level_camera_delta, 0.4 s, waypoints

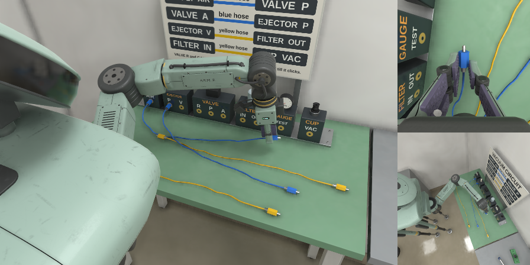R 173 620 705, 18 97 14, -14 16 -98, 14. Base. Camera 699, -4 65 76, 100 6 0

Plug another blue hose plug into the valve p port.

R419493537511450478486
